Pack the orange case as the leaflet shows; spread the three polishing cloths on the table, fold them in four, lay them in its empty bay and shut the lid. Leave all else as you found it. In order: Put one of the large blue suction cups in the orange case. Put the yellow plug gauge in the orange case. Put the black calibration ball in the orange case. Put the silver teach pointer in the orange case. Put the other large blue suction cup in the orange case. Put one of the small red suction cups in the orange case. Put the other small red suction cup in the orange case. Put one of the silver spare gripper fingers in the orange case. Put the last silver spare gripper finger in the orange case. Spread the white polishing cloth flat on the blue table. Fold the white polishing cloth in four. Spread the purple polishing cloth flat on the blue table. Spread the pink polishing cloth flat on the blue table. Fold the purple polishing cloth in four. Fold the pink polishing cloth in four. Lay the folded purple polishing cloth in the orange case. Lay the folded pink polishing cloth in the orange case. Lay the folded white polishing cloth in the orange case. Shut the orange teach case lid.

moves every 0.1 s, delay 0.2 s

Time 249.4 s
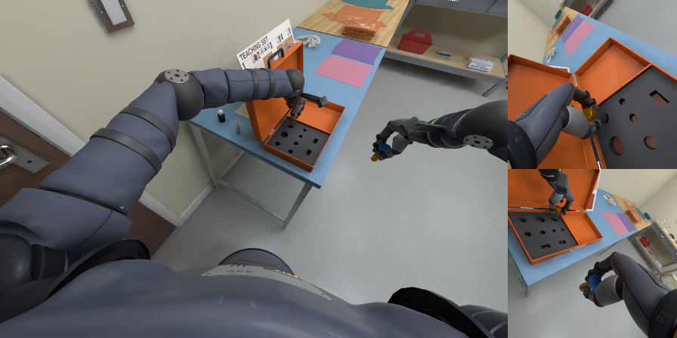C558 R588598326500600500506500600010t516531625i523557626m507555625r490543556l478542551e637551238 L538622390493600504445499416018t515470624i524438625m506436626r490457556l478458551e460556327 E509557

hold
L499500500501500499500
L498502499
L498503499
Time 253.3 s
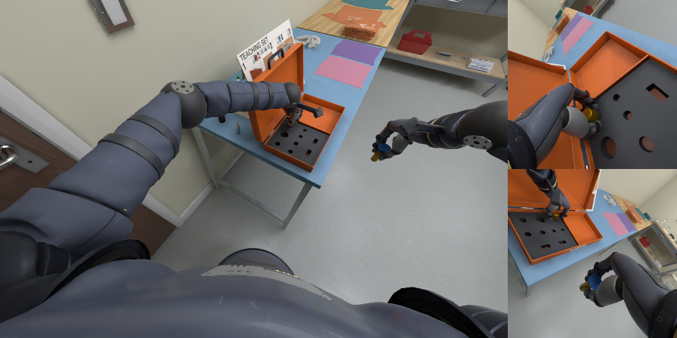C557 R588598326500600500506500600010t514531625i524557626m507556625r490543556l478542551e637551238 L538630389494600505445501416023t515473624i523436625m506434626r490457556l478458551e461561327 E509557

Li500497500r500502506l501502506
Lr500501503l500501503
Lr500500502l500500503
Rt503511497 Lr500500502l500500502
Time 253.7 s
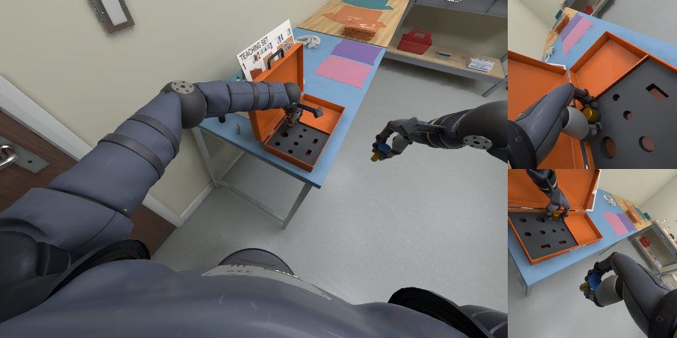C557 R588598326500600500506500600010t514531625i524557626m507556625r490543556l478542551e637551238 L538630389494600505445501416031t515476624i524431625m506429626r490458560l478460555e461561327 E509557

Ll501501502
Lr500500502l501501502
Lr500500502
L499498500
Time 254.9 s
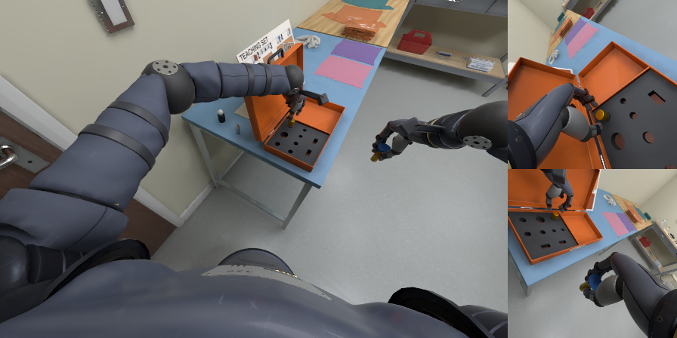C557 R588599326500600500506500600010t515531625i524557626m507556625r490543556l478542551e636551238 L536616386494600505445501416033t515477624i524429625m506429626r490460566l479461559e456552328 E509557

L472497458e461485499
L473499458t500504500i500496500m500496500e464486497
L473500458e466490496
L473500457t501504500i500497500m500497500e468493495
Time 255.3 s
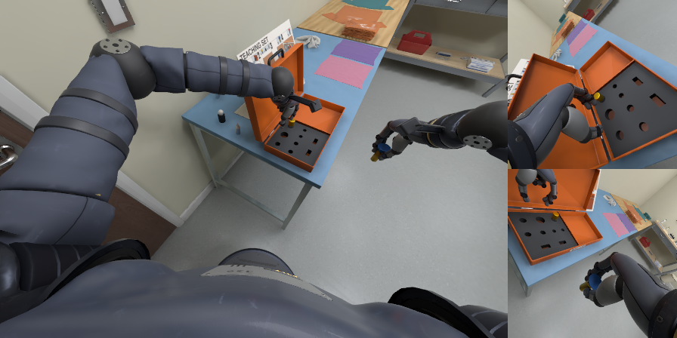C557 R588598326500600500506500600010t515531625i524557626m507556625r490543556l478542551e637551238 L526611370494600506445502416041t514481624i524425625m506425625r490460566l479461559e440544328 E509557

L472500458i500497500m500498500e469494494
L471500459t500504500i500497500m500497500e471495493
L466499465e466496491
L461499472499499500500t500502500i500498500m500498500e462497488
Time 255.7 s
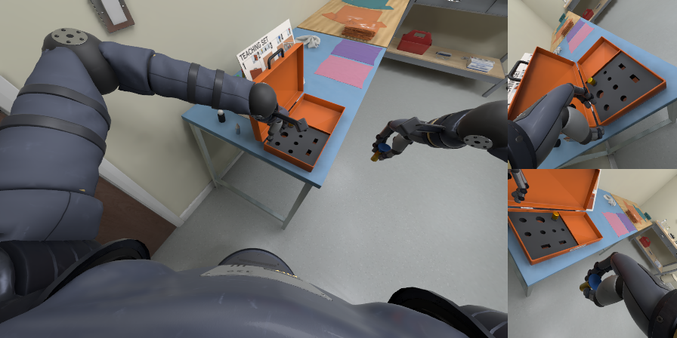C557 R588598326500600500506500600010t515531625i524557626m507556625r490543556l478542551e637551238 L514610353494600506445502416049t515485624i524421625m506421625r490460566l479461559e427540326 E509557

L455499484
L452499496499498501500
L451499505
L452499510499498501500e457500474
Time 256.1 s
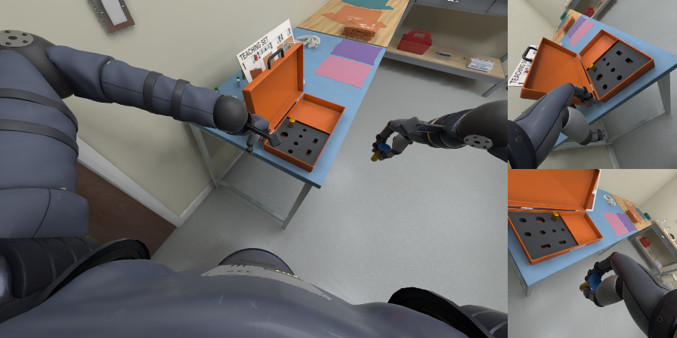C557 R588598326500600500506500600010t515531625i524557626m507556625r490543556l478542551e637551238 L497610343494600505446501416053t515487624i524419625m506419625r490460566l479461559e411539321 E509557

L454499516e461499473
L457498522500498500500e467501474
L460499529e474504478
L463499534e482502483
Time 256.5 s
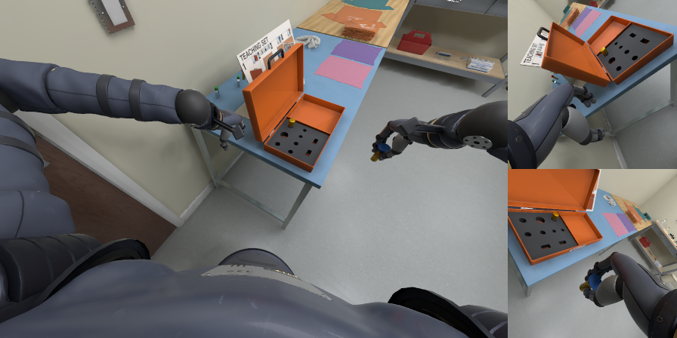C557 R588598326500600500506500600010t515531625i524557626m507556625r490543556l478542551e637551238 L477610348493600505448500414054t515487624i524419625m506419625r490460566l479461559e392540310 E509557

L465500536500498501500
L467500537
L471501539
L476502542500499500500
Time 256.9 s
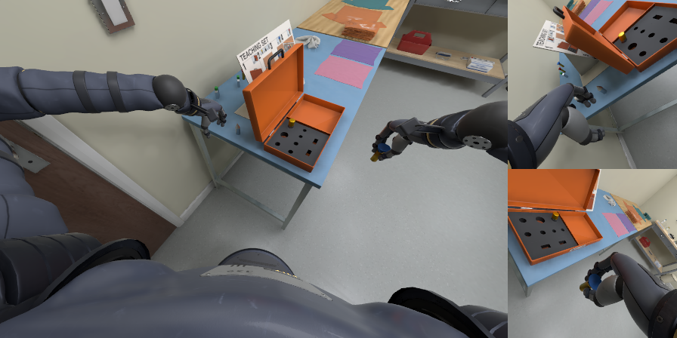C557 R588599326500600500506500600010t515531625i524557626m507556625r490543556l478542551e637551238 L461609362493600504451500413054t515487624i524419625m506419625r490460566l479461559e384541302 E509557

L488504545e514499514
L499505548e523500522
L508506548501499500500e529503526
L513507546e533505527
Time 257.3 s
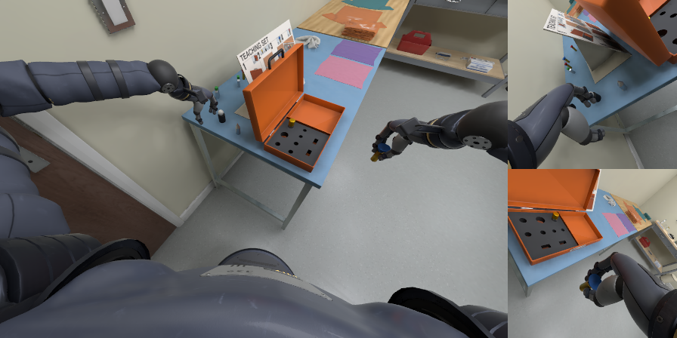C557 R588598326500600500506500600010t515531625i524557626m507556625r490543556l478542551e637551238 L454611381493600504451500413054t515487624i524419625m506419625r490460566l479461559e386542304 E509557

L514506540
L513505534
L510504526
L507503518
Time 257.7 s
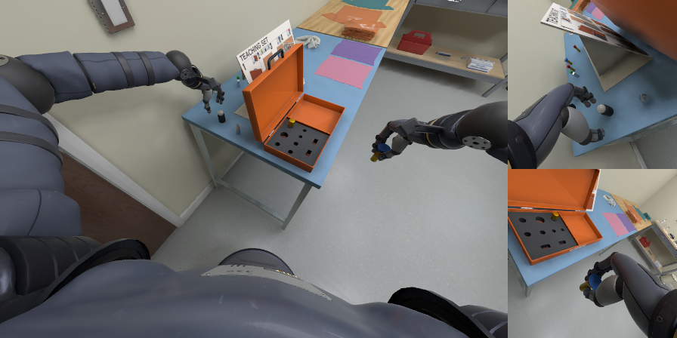C558 R588599326500600500506500600010t515531625i524557626m507556625r490543556l478542551e637551238 L458614399493600504452500412054t515487624i524419625m506419625r490460566l479461559e398544315 E509557

L503501509
hold
hold
hold
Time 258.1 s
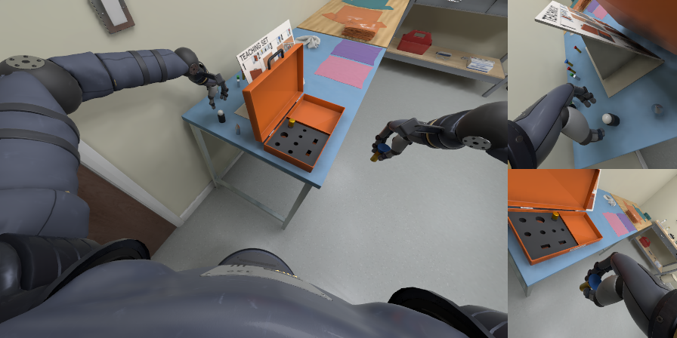C558 R588599326500600500506500600010t515531625i524557626m507556625r490543556l478542551e637551238 L460615406493600504452500412054t515487624i524419625m506419625r490460566l479461559e406547320 E509557

L500508500
L501517500
L501522500500501501500
L500522500e505508503
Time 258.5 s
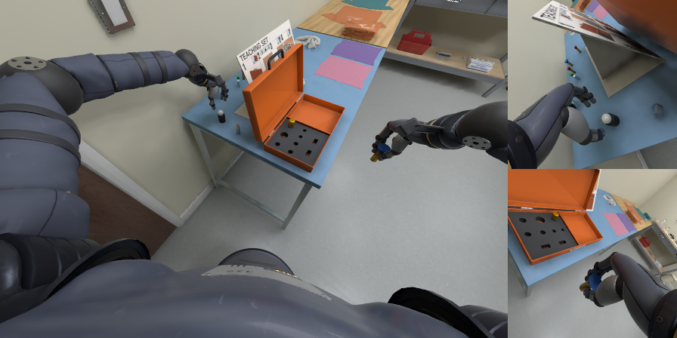C557 R588599326500600500506500600010t515531625i524557626m507556625r490543556l478542551e637551238 L460617406493600504452501412054t515487624i524419625m506419625r490460566l479461559e406548320 E509557

L500525500e506508503
Ri499493498m499497499 L500527499
L500522500
L500513500
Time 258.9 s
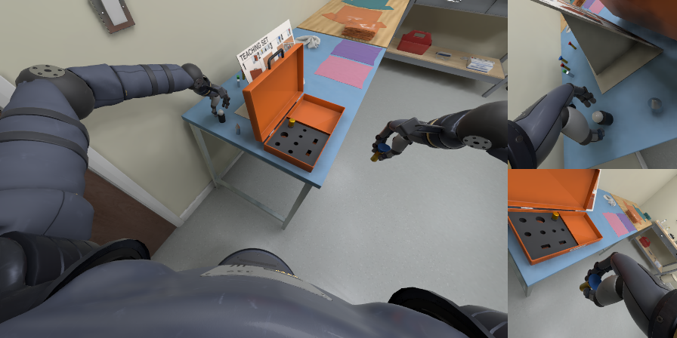C557 R588598326500600500506500600010t515531625i524557626m507556625r490543556l478542551e637550238 L461627406492600504451500413054t515487624i524419625m506419625r490460566l479461559e408551321 E509557

L500506499
hold
hold
Lt500494500i500505500m500505500
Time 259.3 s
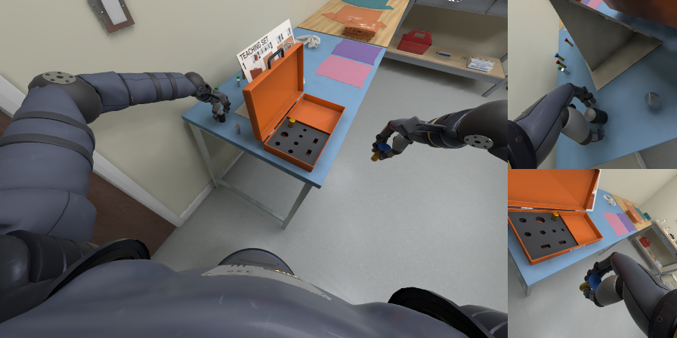C557 R588598326500600500506500600010t515531624i525557626m506555625r490543556l478542551e637551238 L461632406492600505451500413054t515487624i524419625m506419625r490460566l479461559e409554322 E509557

hold
Li500505500m500505500
Lt500496500i500504500m500505500
Lt500496500i500504500m500505500
Li500504500m500505500
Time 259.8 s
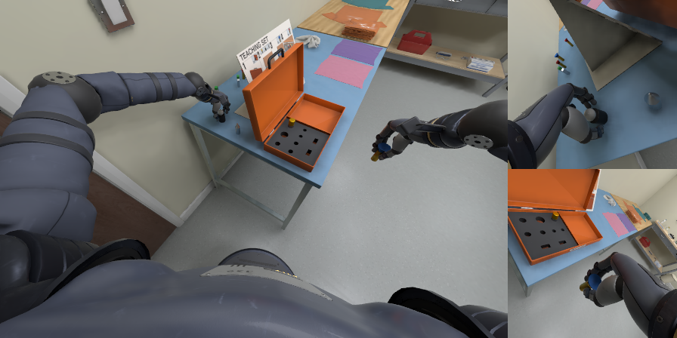C557 R588598326500600500506500600010t515531624i525557626m506555625r490543556l478542551e637551238 L461632406492600505451500413044t515482624i524423625m506424625r490460566l479461559e409554322 E509557

Lt500496500i500504500m500505500
Lt500496500i500504500m500505500
Lt500496500i500504500m500505500
Lt500496500i500504500m500505500
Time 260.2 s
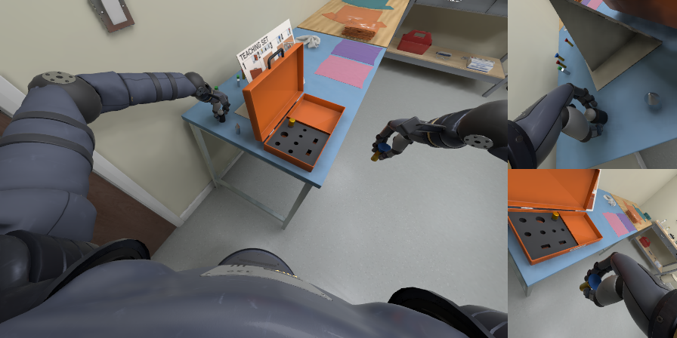C557 R588598326500600500506500600010t515531624i525557626m506555625r490543556l478542551e637551238 L461632406492600505451500413034t515478624i524428625m506430625r490460566l479461559e409554322 E509557

L500500500t500501500i500504500m501500500
Li500504500m500499500
Li500504501
Lt500498500i500499500m500501500
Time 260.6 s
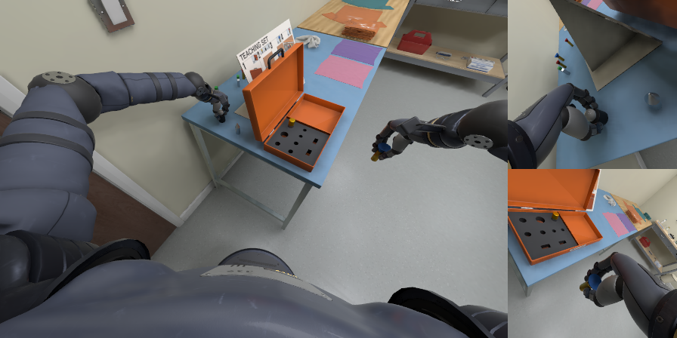C557 R588598326500600500506500600010t515531624i525557626m506555625r490543556l478542551e637551238 L461631406492600505451500413028t515476625i524433625m506433626r490460566l479461559e409554322 E509557

Lt500493499i500501499m500504499r500500499l500499499
Lt500494499m500503499r500500497l501499498
Lm500503499l501500497
Rt501511497i498492497m500498499 Lt500494499i499503500m500503499r500500497l500500497
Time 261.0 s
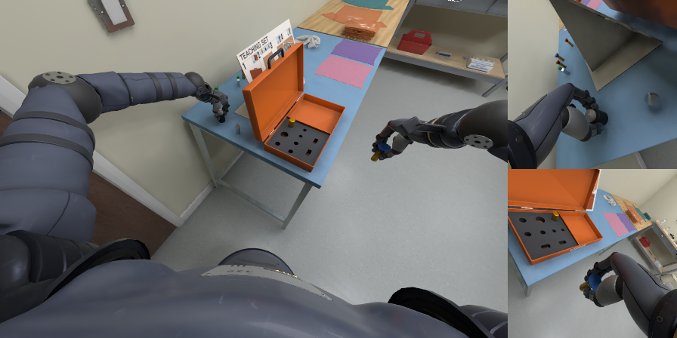C557 R588598326500600500506500600010t515531624i525557626m506555625r490543556l478542551e637551238 L461631406492600505451500413028t515476625i524434625m506433625r490460566l479461559e409554322 E509557

Lm500504499r500500497
Lt500493499r500500497l500500498
Lt500492499i500504499m500505499r500500497l501499498
Ll501499498
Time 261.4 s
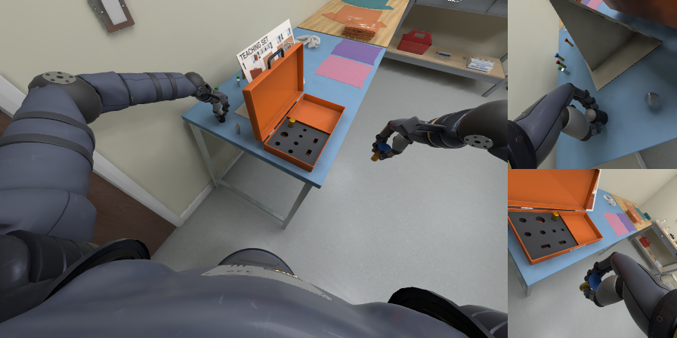C557 R588598326500600500506500600010t514531624i525556626m506555625r490543556l478542551e637551238 L461632406492600505451500413026t515475624i524435625m506433625r490460562l479461556e409554322 E509557

Lr500499498l500499498
L500497500t501491498m500505498r500499498
L500490500l500499498
Rt503511497 L500480500r500499498
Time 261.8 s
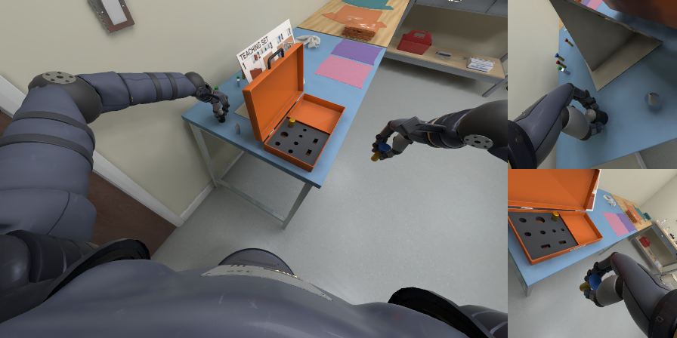C557 R588598326500600500506500600010t514531624i525556626m506556625r490543556l478542551e637551238 L461631406492600505451500413026t515475625i524435625m506434626r490459559l479460553e409554322 E509557

L500470499
L498464494t500490498i499504499r500499499
L494460484r499498499e482476490
L490467471m500506498e473476483
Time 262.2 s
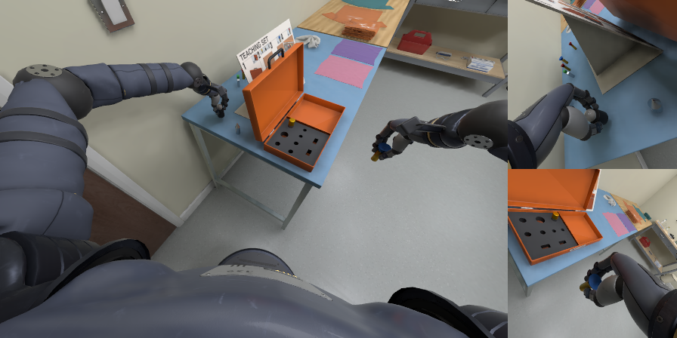C558 R588598326500600500506500600010t515531624i525556626m506556625r490543556l478542551e637551238 L461622405492600505451500413025t515475625i524435625m507434625r490458557l478459551e408551321 E509557

L486479460e467481477
L484491453
L485496450499500500500
L492497450
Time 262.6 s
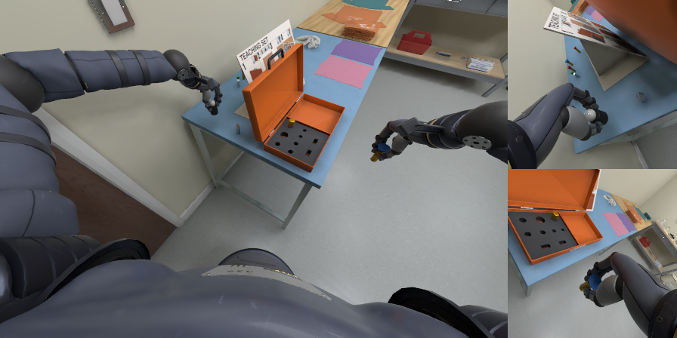C557 R588598326500600500506500600010t515531624i525556626m506556625r490543556l478542551e637551238 L456611392492600505451501413025t515475625i524435625m507434625r490457556l478459551e397542314 E509557

L503498450499501500500
L516499453499502500500e489497488
L527500457499503500500
L533500460499504500500
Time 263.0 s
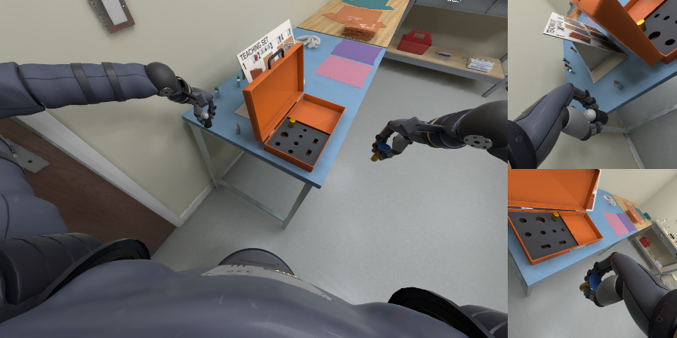C557 R588598326500600500506500600010t515531624i525556626m506556625r490543556l478542551e637551238 L455609371492600505451501413025t515475625i524435625m507434625r490457556l478459551e384542302 E509557

L535501461499504500500
L537501463499503500500
L539500466499503500500e521495519
L543500473499504500500e530493524
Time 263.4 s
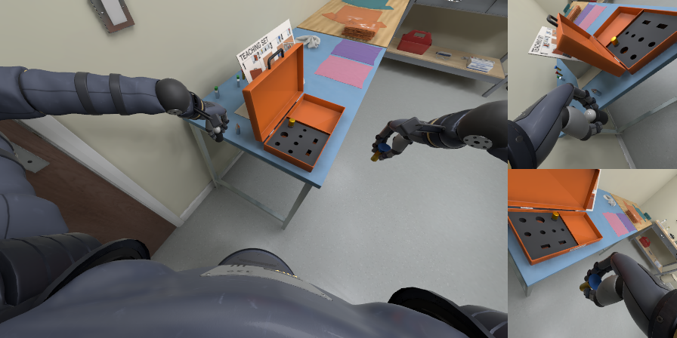C557 R588598326500600500506500600010t515531624i525556626m506556625r490543556l478542551e637551238 L469610354493600505446500416025t515475625i524435625m507434625r490457556l478459551e385541303 E509557

L547501480500504500500e536495527
Rt504511497i497492497 L550502486500504500500e542497528
L551502490500504500500e548500527
L550502499500504500500t501489498m499506498e546499523
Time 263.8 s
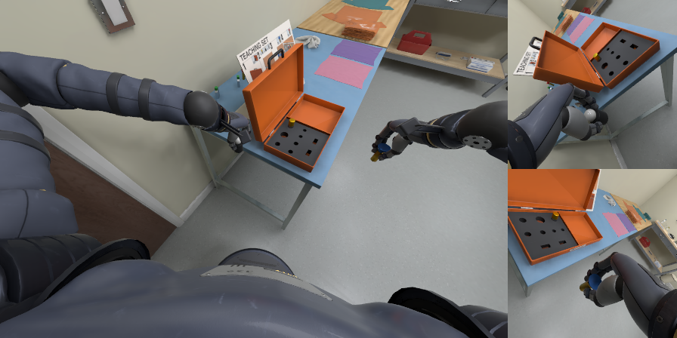C557 R588598326500600500506500600010t515531624i525556626m506556625r490543556l478542551e637551238 L488610344493600505442500419025t515475625i524435625m507434625r490457556l478459551e397539313 E509557

L548501510500503499500e547502519
L542501523500502500500e540501514
L536500534e534502510
L530500541e531506508
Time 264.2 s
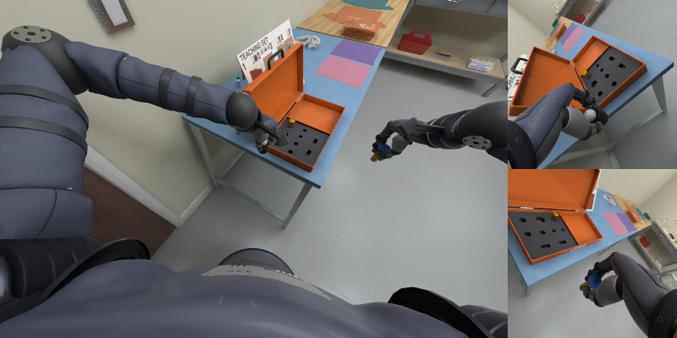C557 R588599326500600500506500600010t516531625i524557626m506555625r490543556l478542551e637551238 L508611345493600505438499421025t515475625i524435625m506434625r490457556l478459551e416539323 E509557

L528499544e531507507
L527501544e530506505
Rt502511497m500499499 L527503544e533509504
L522510537e529514503
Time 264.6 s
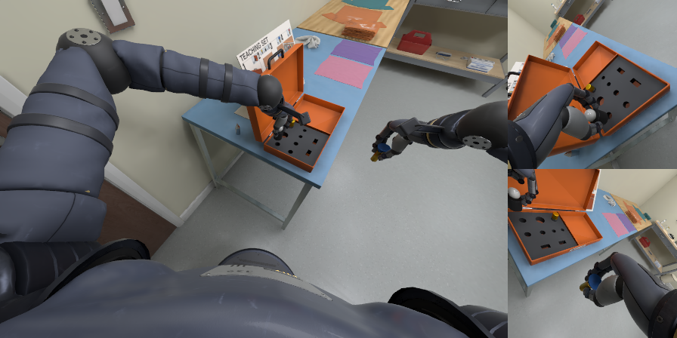C557 R588599326500600500506500600010t516531625i524557626m506555625r490543556l478542551e637551238 L522611363492600505438499422025t515475625i524435625m506434625r490457556l478459551e431541327 E509557

L514520526501500499500e520517502
L506524516
L500522508
L498515503
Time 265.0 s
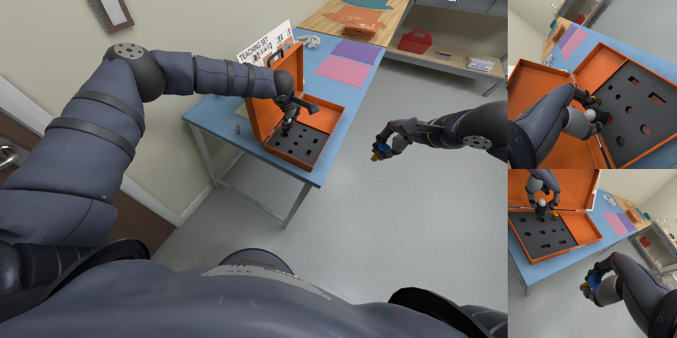C558 R588599326500600500506500600010t515531625i524557626m506556625r490543556l478542551e636551238 L530617376493600505438499422025t515475625i524435625m506434625r490457556l478459551e444546329 E509557

hold
hold
hold
Rt501511497m500499500 L500500500
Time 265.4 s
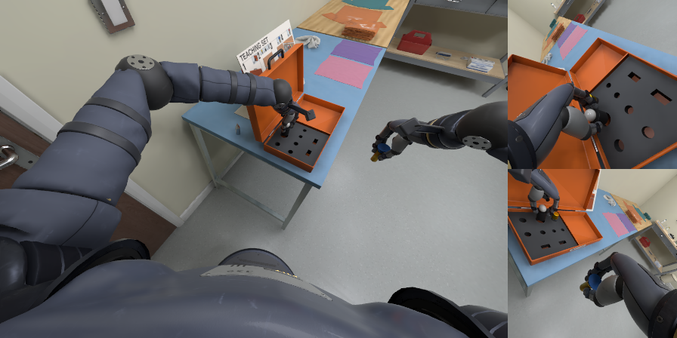C557 R588599326500600500506500600010t515531625i524557626m506556625r490543556l478542551e637551238 L530623377493600505438500422025t515475625i524435625m506434625r490457556l478459551e445551329 E509557

hold
hold
hold
hold
L499502500
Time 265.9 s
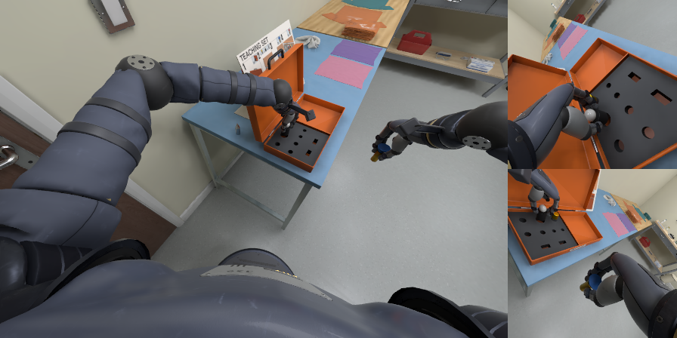C557 R588599326500600500506500600010t514532624i524557626m506556625r490543556l478542551e637551238 L530623377493600505438500422025t515475625i524435625m506434625r490457556l478459551e446551329 E509557

L498504499
L498505499
L499505500
L500503500
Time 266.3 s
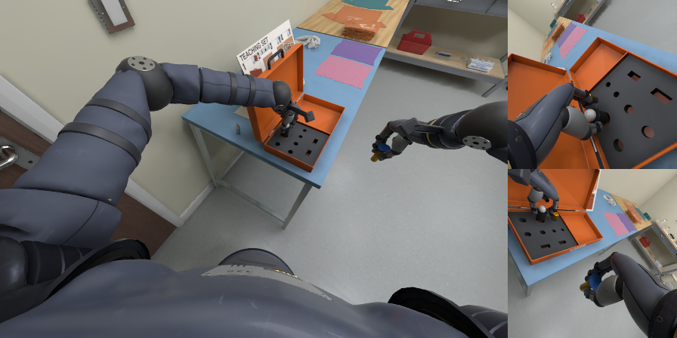C557 R588599326500600500506500600010t514532624i524557626m506556625r490543556l478542551e637551238 L530624377493600506438500422025t515475625i524435625m506434625r490457556l478459551e445551329 E509557

hold
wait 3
L500500500
L500501499t500489497
L500503499
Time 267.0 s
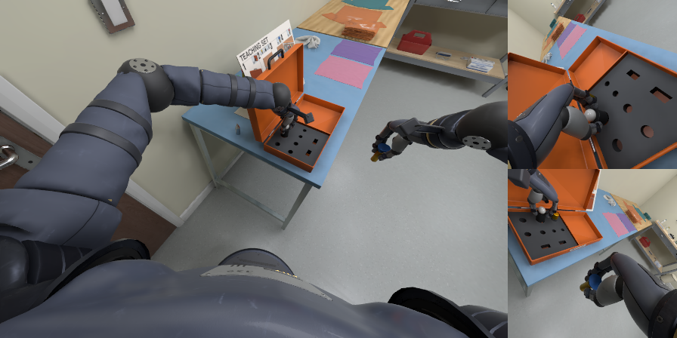C557 R588599326500600500506500600010t514532624i524557626m506556625r490543556l478542551e637551238 L530625377493600505438500422025t515475625i524435625m506434625r490457556l478459551e445552329 E509557

L500504500
L500504500
L500504500
L500505500
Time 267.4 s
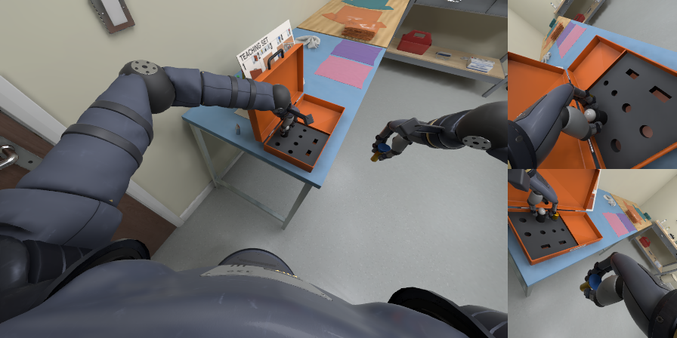C557 R588599326500600500506500600010t514532624i524557626m506556625r490543556l478542551e637551238 L530626377493600505438500422025t515475624i524435625m506434625r490457556l478459551e446553329 E509557

L500505500
L500505499
L500505499
L500505500
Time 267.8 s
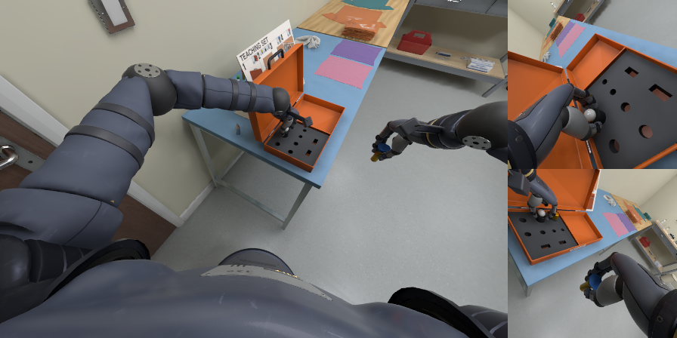C557 R588599326500600500506500600010t514532624i524557626m506556625r490543556l478542551e637551238 L530629377493600506438500422025t515475624i524435625m506434625r490457556l478459551e446554329 E509557

L500504500
hold
L500501500
L500500500
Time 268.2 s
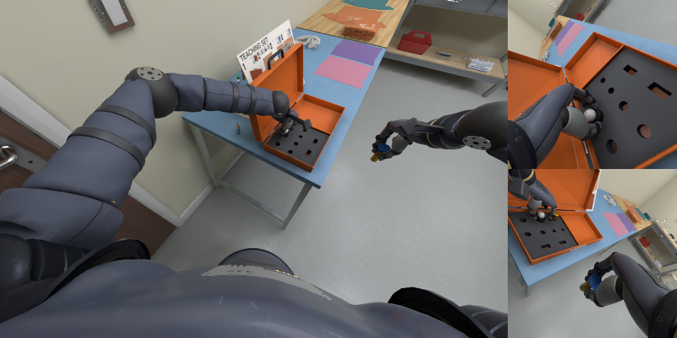C557 R588599326500600500506500600010t514532624i524557626m506556625r490543556l478542551e637551238 L530631377493600505438500422025t515475624i524435625m506434625r490457556l478459551e446556329 E509557

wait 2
Lt500495499i500502500m500503499
Lt500499500i500500501m500501500
Lt500501500i500498500m500498500
Lt500502500i500497500m500497500
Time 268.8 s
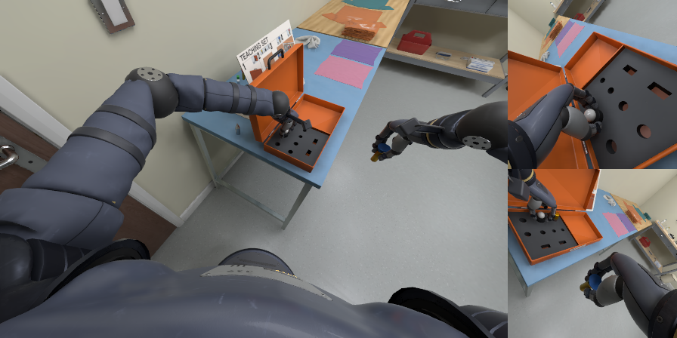C557 R588599326500600500506500600010t514532624i524557626m506556625r490543556l478542551e637551238 L530631377493600506438500422025t515475624i524435625m506434625r490457556l478459551e446556329 E509557

Lt500503500i500495500m500496500
Rt503510497m500498499 Lt500505500i500493500m500493500r500501502l500501502
Lt500503500m500493500r500500504l500501504
Lt500501500m500493500r500501504l500501503
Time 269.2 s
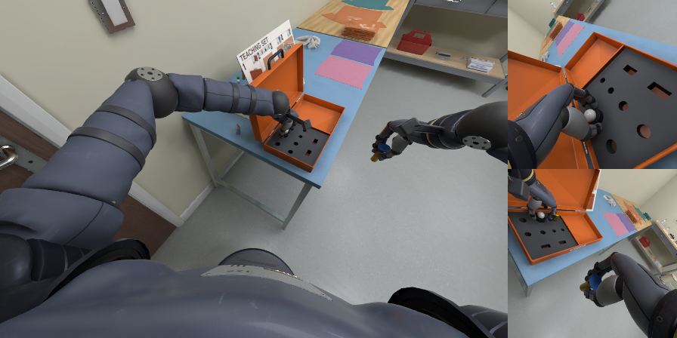C557 R588599326500600500506500600010t514532624i524557626m506556625r490543556l478542551e637551238 L530631377493600506438500422031t515478625i524432626m506432626r490457556l478459551e446556329 E509557

Lr501503504l501501505
Lm501494500r500503504l501501504
Lm501494500r500502504l501501504
Lr500500502
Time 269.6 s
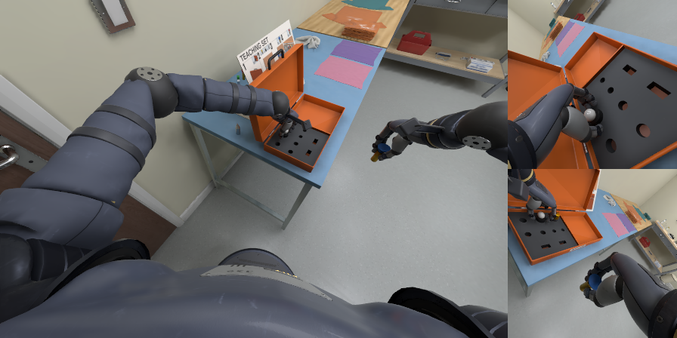C557 R588599326500600500506500600010t515531624i524557626m506556625r490543556l478542551e637551239 L530631377493600506438500422038t515480625i524427626m506429625r490459561l478460555e446556329 E509557

Lm500493501r500500502
hold
Lm500493501
L501497501m500493501r500499501
L501491501
